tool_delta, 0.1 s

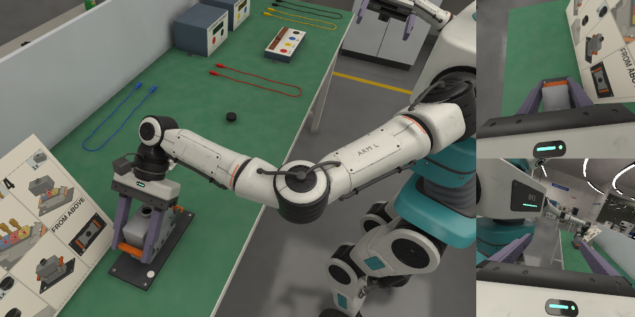R 438 445 985, -39 7 -92, -91 -14 38, 128. L -194 674 383, -23 81 -54, -92 0 39, 62. Base. Camera 753, 3 71 70, 100 -4 0

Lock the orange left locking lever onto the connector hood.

R500499499 L501499501500501500518 B500500500
